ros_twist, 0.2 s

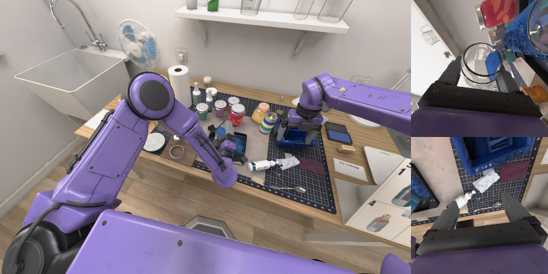R 517 -269 161, -13 -12 -98, -5 -99 13, 94. L 518 15 145, 99 13 -3, -9 48 -87, 71. Base. Head 12 53. Camera 123 14 610, 59 12 -80, 20 -98 0

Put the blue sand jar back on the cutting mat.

right_twist: {linear: {x: 0.000, y: 0.000, z: 0.000}, angular: {x: 0.00, y: 0.00, z: 0.00}}
right_gripper: {position: 0.094}
left_twist: {linear: {x: 0.010, y: 0.021, z: -0.018}, angular: {x: -0.60, y: 0.35, z: 0.01}}
left_gripper: {position: 0.059}
cmd_vel: {linear: {x: 0.000, y: 0.000}, angular: {z: 0.00}}
head: {pan: 0.00, tilt: 0.00}
